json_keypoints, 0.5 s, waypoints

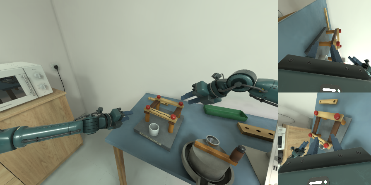R 559 -196 220, 54 47 -70, 11 -86 -50, 40. L 554 101 105, 72 -61 -34, -2 -51 86, 40. Base. Camera 120 7 476, 89 7 -45, 8 -100 0
{"right": {"points": [493.2, -252.0, 304.0, 555.4, -170.2, 235.2, 561.7, -221.8, 205.5]}, "left": {"points": [468.3, 174.2, 145.2, 553.7, 85.9, 130.5, 555.1, 116.3, 78.9]}, "base": [0.0, 0.0, 0.000]}

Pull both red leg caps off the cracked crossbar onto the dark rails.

{"right": {"points": [485.8, -184.8, 301.1, 533.7, -126.3, 203.2, 545.4, -184.1, 192.7]}, "left": {"points": [483.2, 121.9, 228.9, 541.8, 27.8, 174.1, 558.9, 75.8, 142.6]}, "base": [0.3, 0.0, 0.000]}
